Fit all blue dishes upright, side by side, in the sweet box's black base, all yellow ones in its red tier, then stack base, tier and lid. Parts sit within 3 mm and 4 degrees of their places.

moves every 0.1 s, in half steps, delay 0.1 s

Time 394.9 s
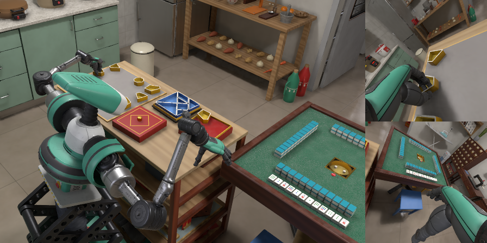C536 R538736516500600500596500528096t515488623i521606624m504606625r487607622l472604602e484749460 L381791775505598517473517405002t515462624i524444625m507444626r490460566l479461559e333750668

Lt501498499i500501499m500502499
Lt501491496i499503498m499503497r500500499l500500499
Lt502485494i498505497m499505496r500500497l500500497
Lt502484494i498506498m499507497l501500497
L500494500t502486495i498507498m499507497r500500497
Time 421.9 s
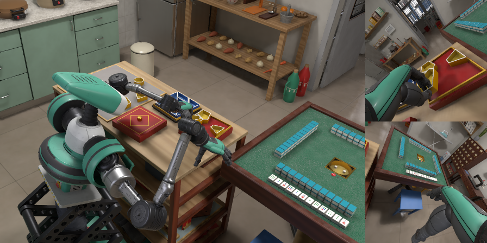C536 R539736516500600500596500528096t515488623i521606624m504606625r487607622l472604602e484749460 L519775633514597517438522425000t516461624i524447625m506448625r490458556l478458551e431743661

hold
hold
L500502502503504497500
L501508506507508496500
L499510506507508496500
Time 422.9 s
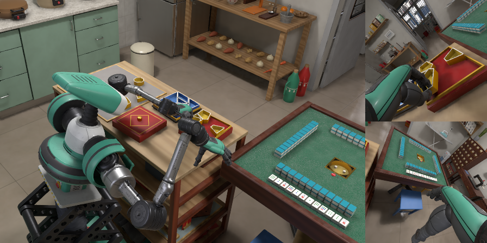C536 R538736516500600500596500528096t515488623i521606624m504606625r487607622l472604602e484749460 L519779634517596520435527429000t516461624i524447625m506448625r490458556l478458551e430745663

L505516503
L502520502e500502500
L498520498
L494516499
L494512499
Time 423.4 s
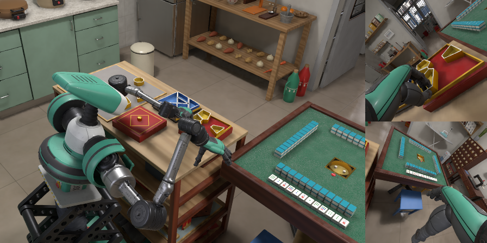C536 R538736516500600500596500528096t515488623i521606624m504606625r487607622l472604602e484749460 L520784634517596520435527429000t516461624i524447625m506448625r490458556l478458551e430747663

hold
hold
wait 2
L500502500t501489496i499506498m499505498
Lt500496499i500502499m500502499
Lt500501500i500499500m500499500
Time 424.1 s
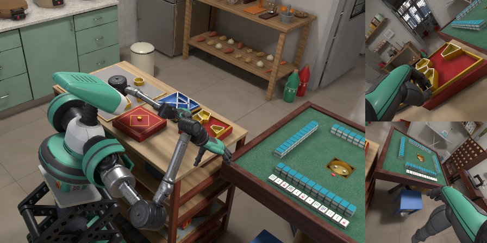C536 R538736516500600500596500528096t515488623i521606624m504606625r487607622l472604602e484749460 L519785634517596520435527429000t515461624i524447625m506447625r490458556l478458551e430748663

Lt500501500
Lt500502500i499498500m500498500
Lt500503500i500498500m500498500
Lt500506500i500493500m500493499r500501501l500501501
Lt500508501r500503503l500500503
Lm500495500r500502506l500501504
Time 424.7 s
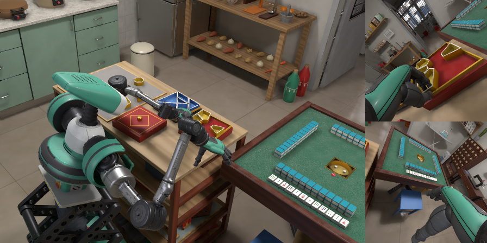C536 R538736516500600500596500528096t515488623i521606624m504606625r487607622l472604602e484749460 L519785635517596520435527429006t515464624i524443625m506444625r490458556l478458551e430748663

Lt500502500l501502506
L498494500t500498500
L495474503r500500502l500501502
L486452511500498500500r500500502l500500502
L465454535498496500500r500500502
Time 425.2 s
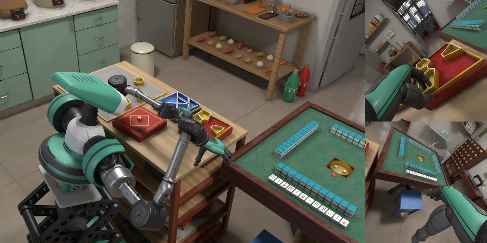C536 R539736516500600500596500528096t515488623i521606624m504606625r487607622l472604602e484749460 L519783635517596520435527429014t515468624i524439625m506439625r490460563l478460558e429747664

L440470559498494500500r500500502e443488546
L425490575498492500500r500500502l501501501e425496556
L418496578498492502500e416502554
L416500579498492502500e411506549
L416502579498492502500e404506545
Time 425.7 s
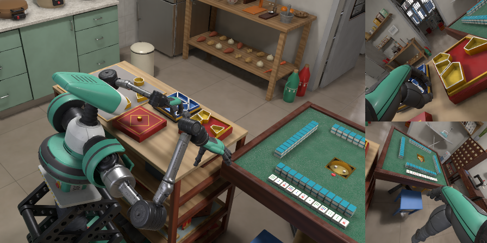C536 R538736516500600500596500528096t515488623i521606624m504606625r487607622l472604602e484749460 L504777649516597520439526425014t515468624i524439625m506439625r490460566l479461560e414745675

L416504579498492502500e400508537
L416500579498492502500e396508530
L415500577498492502500e392508523
L413504577498492502500e392510513
L413502577498492502500e390510505
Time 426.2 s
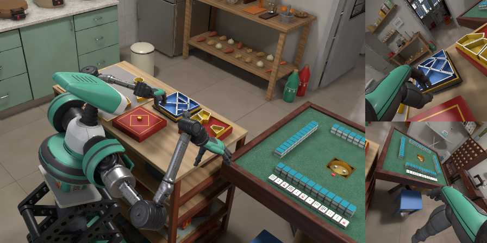C536 R538736516500600500596500528096t515488623i521606624m504606625r487607622l472604602e485749460 L482777669514597520444524421014t515468624i524439625m506439625r490460566l479461560e388747683

L413502575498492502500e390506495
L412502574498492502500
L412498572498492500500
L410504572498492500500
L410502572498492500500
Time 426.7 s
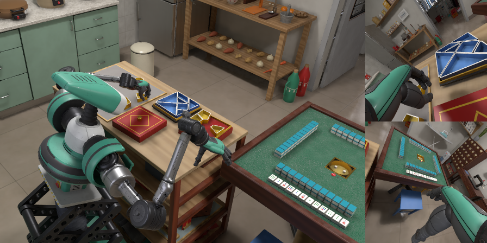C536 R538736516500600500596500528096t515488623i521606624m504606625r487607622l472604602e484749460 L459778689511597519449522417014t515468624i524439625m506439625r490460566l479461560e359749681

L407502571498492502500
L407502569500492502500
L407502567500492500500e421510450
L407502567498492500500e431512448
L407502567498492500500e439512448
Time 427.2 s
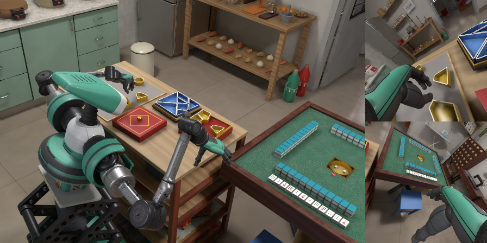C536 R538736516500600500596500528096t515488623i521606624m504606625r487607622l472604602e484749460 L436778707509598519455521413014t515468624i524439625m506439625r490460566l479461560e335751670

L404500565498492500500e447506449
L404500563498492500500e454506451
L403502561498492500500e461510456
L403502561500492500500
L401502562500492500500
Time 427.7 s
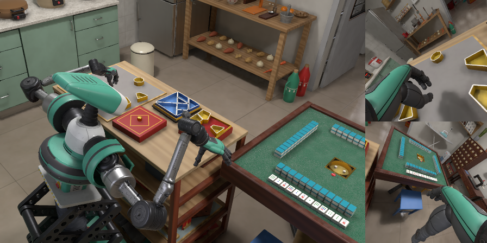C536 R538736516500600500596500528096t515488623i521606624m504606625r487607622l472604602e485749460 L411779723508598518461519410014t515468624i524439625m506439625r490460566l479461560e322754657

L401506560498490502500
L403502559498492500500
L403502559498492500500e487506478
L400502558500492500500e493508487
L406504555500492500500e496508493
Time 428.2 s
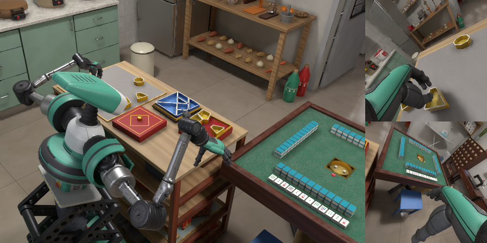C536 R538736516500600500596500528096t515488623i521606624m504606625r487607622l472604602e484749460 L385780739506598517467518407014t515468624i524439625m506439625r490460566l479461560e316754649

L411506551500492500500
L425520542498494502500
L446524531500496502500
L471518517
L489506507
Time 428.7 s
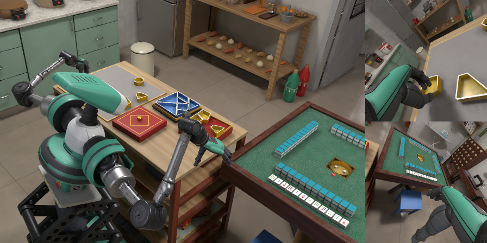C536 R538736516500600500596500528096t515488623i521606624m504606625r487607622l472604602e484749460 L365783751505599516472517405014t515468624i524439625m506439625r490460566l479461560e315755647

L500500500500498500500
hold
hold
L502510500
L504522499500502500500
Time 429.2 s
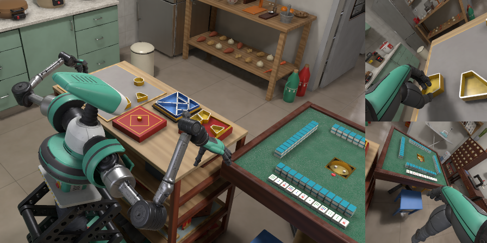C536 R538736516500600500596500528096t515488623i521606624m504606625r487607622l472604602e484749460 L364784752505599516473517405014t515468624i524439625m506439625r490460566l479461560e315755647

L504532499
L502534500
L500524500
hold
hold
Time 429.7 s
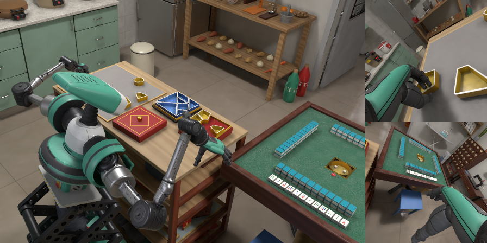C536 R538736516500600500596500528096t515488623i521606624m504606625r487607622l472604602e484749460 L364791752505599516472517405014t515468624i524439625m506439625r490460566l479461560e315756647

Lt500497500i500503500m500503500
Lt500495500i500505500m500505500
Lt500495500i500505500m500505500
Lt500495500i500506500m500505500
Lt500495500i500506500m500505500
Lt500495500i500506500m500505500
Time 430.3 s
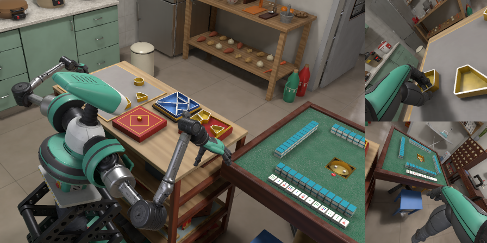C536 R538736516500600500596500528096t515488623i521606624m504606625r487607622l472604602e484749460 L364791752505599516472517405003t515462625i524444626m506444625r490460566l479461560e315756647

Lt500497499i499502499m500501499
Lt501491496i498504497m499503497r500499499l500500499
Lt501485494i498506496m499506496r500500497l500500497
Lt502484494i498507497l501500497
L500494500m500507497r500500497
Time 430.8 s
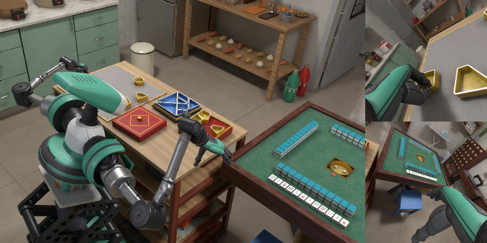C536 R538736516500600500596500528096t515488623i521606624m504606625r487607622l472604602e484749460 L364791752505599516472517405000t515460624i524446625m506446625r490460565l479461559e315756647

L500472498t502486495r500500497l501499497e500502500
L505446495i498508497e503504505
L525430482502506500500r500500497
L548432466502514500500r500500497l500500498
L570452449500520500500
